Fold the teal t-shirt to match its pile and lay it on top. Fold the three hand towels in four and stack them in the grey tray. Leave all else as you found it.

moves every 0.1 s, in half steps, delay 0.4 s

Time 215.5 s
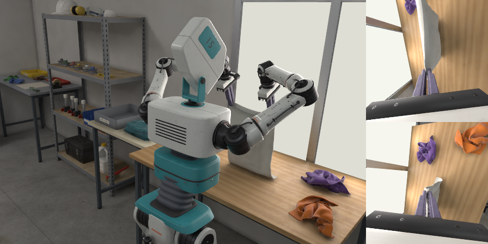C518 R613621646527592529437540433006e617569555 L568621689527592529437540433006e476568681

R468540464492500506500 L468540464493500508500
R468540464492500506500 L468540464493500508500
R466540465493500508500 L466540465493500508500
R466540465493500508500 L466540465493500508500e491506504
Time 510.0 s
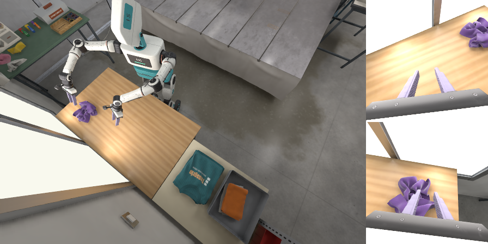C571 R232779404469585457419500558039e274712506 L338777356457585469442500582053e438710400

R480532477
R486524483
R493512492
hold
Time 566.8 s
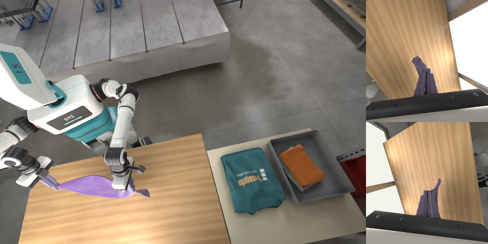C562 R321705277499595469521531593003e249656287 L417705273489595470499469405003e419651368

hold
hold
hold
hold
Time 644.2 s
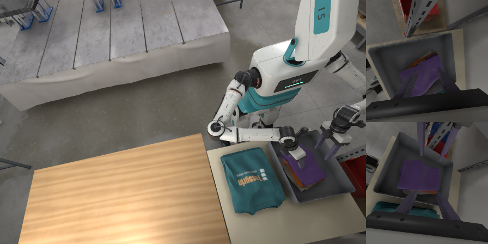C562 R621743311546585473526459413069e516694339 L660747321498591459508459409066e726708381

R483510514493506501500 L495508518493504501500
R493504505497502501500 L497504505497502501500
L499502502
hold
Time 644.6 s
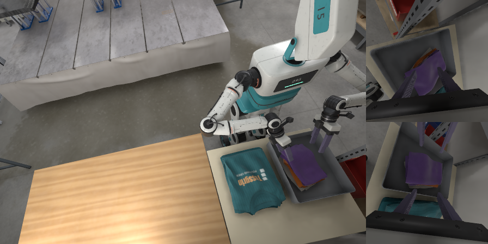C562 R614746319543580458520446418069e510696343 L658750330495584446500446416070e730712387

R501500498
B494500500
B481500500
B466500500
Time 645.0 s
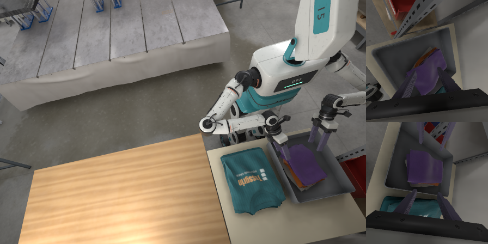C562 R612747320542579455519444419069e509697345 L657750331494583444499444417070e732713389

B454500500
B447500499
B446500499
B451500500
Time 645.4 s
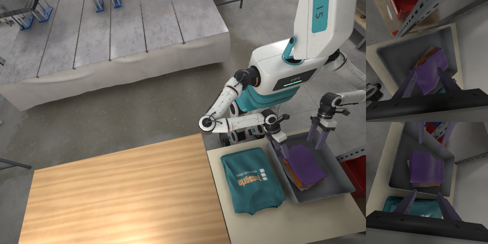C562 R610747327542579456519444419069e507697352 L655751338494583445499444417070e730713396

B460500500
B474500500
B490500500
hold
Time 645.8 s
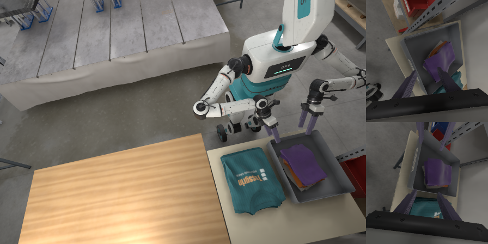C562 R604747350542579455519444419069e501697374 L649750361494583444499444417070e723713418

hold
hold
hold
hold
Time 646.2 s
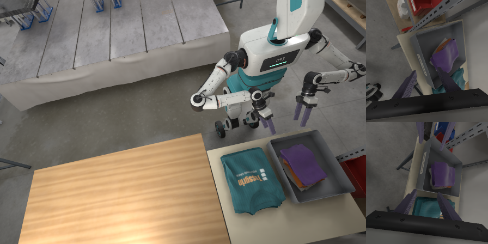C562 R602747357542579455519444419069e499697381 L647750368494583444499444417070e722713425

hold
R492488498503506499500 L500488500500502500500
R482474495505514498500 L499476502500504500500
R471460491508522498500 L501462503500506500500
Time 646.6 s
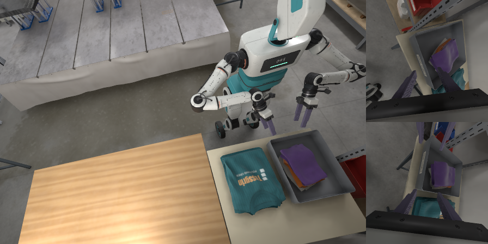C562 R602747356542579455519444419069e499697381 L647750367494583444499444417070e722713425

R462450490511526497500 L501452503500508500500
R460446489511528497500 L499448502500510500500
R460446489511530497500 L499448502500510500500
R461446488510530494500 L499448502500508500500
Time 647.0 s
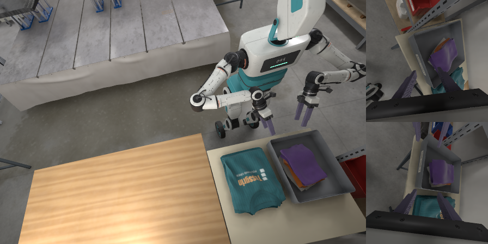C562 R600743355539580455513446417069e499695381 L647747367492583444497444417070e722712424

R461446488510528494500 L499448502500508500500
R460446489510528494500 L499450502500510500500e505466496
R462448490508528493500 L501452503500510500500
R468458492506524494500 L501460503500506500500
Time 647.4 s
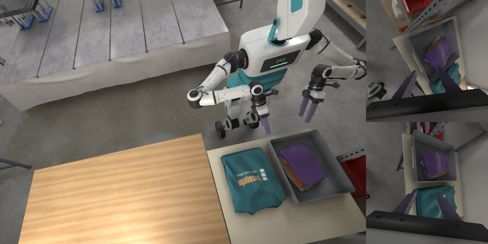C562 R590730352531583453489454412069e495688384 L647734368488583445491444418070e723705423

R477470492505518496500 L499472502500504500500
R489486496 L498486499
R496496498
L500500500
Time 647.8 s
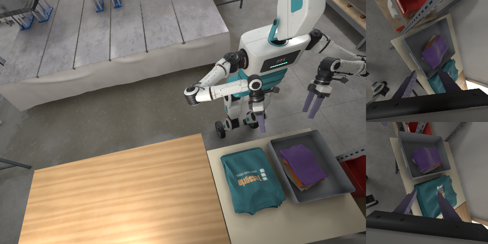C562 R582719350526584453469461413069e492684386 L647724368485583446485444418070e724699422

hold
L500500500
hold
L501500498
R501500498 L502500496
hold
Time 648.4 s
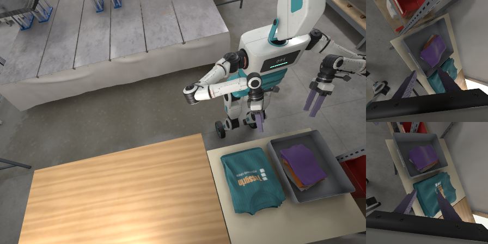C562 R580717350525585453466463414069e492684386 L647722368484583446485444419070e724698421

hold
hold
hold
hold
hold
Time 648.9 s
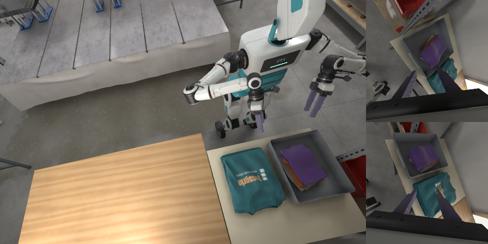C562 R580717349525585453466462414069e492684386 L647722368484583446485444419070e724698422

hold
hold
hold
hold
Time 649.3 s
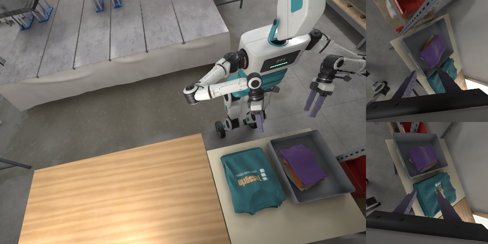C562 R580717349525585453466463414069e492684386 L647722368484583446485444419070e724698422

hold
hold
hold
hold
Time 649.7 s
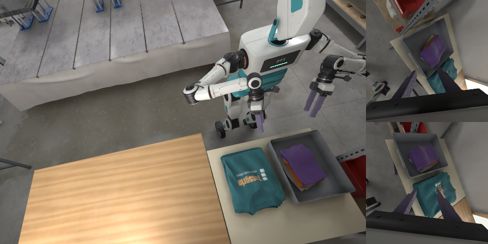C562 R580717349525585453466463414069e492684386 L647722368484583446485444419070e724698422

done
